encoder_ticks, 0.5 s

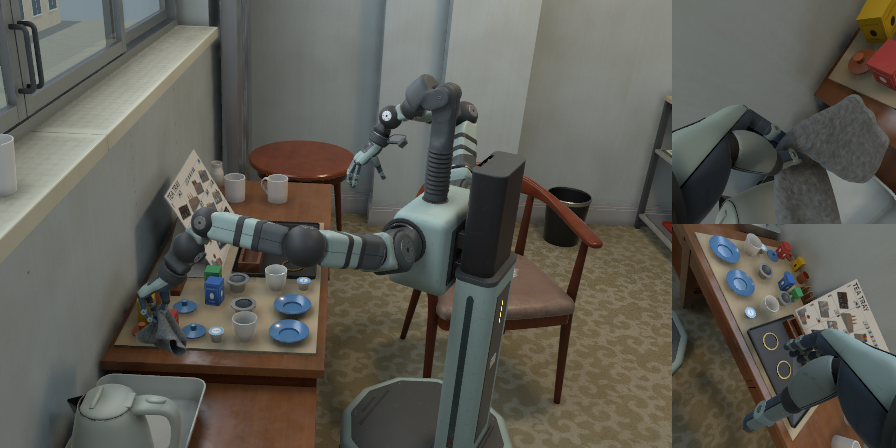R joints 158 53 73 127 67 -41 -51, 334 -159 924, -11 -14 -98, 64 75 -18, 81, tips 13 -10 103, 18 89 104, 3 90 105, -11 90 102. L joints 156 67 22 72 63 -6 -69, 465 607 796, -12 4 -99, -90 -43 9, 0, tips 13 -31 105, 18 -42 106, 3 -42 106, -10 -38 102. Torso joints 484. Base. Camera -547 1578 1678, 45 -79 -42, -86 -51 4
3842,2651,2876,3497,2809,1580,1464,81,13,-10,103,18,89,104,3,90,105,-11,90,102,3818,2807,2297,2862,2770,1977,1263,0,13,-31,105,18,-42,106,3,-42,106,-10,-38,102,484,0,0,2048

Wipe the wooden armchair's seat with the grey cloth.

3844,2649,2877,3493,2812,1576,1462,81,13,-10,103,18,89,104,3,90,105,-11,90,102,3886,2728,2350,3017,2874,1903,1214,0,19,-74,77,14,-18,91,5,-28,98,-10,-38,102,481,0,0,2048
